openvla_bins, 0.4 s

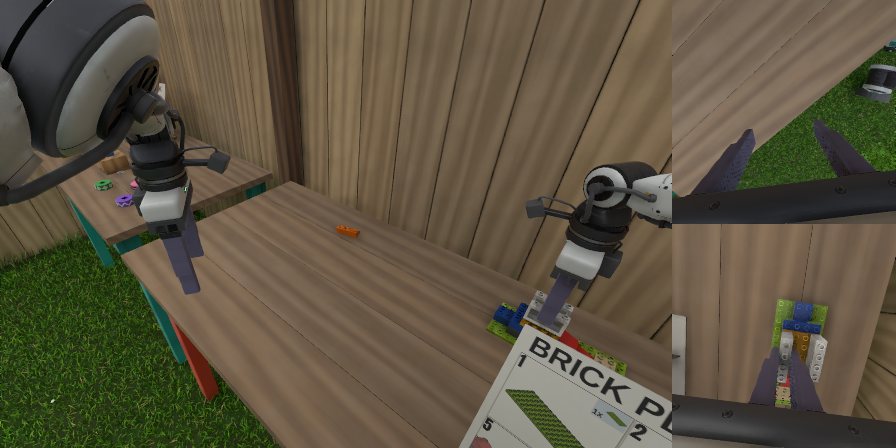R 388 162 577, 0 83 56, 68 -41 61, 14. L -252 77 559, 0 83 56, 28 53 -80, 86. Base. Camera 553, 0 -83 -56

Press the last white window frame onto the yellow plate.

128 130 130 128 128 128 1 128 128 128 128 128 128 172 128 128 128
